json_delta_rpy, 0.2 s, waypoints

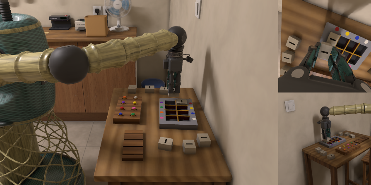R 799 134 94, 1 0 -100, 36 -93 0, 34. Camera 1008 -864 571, -31 84 -45, 94 35 0

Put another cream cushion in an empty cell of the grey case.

{"arm": {"position": {"x": -5.2, "y": -18.4, "z": -11.2}, "rotation": {"roll": -0.3, "pitch": 0.4, "yaw": -4.0}, "grip": 0.27}}
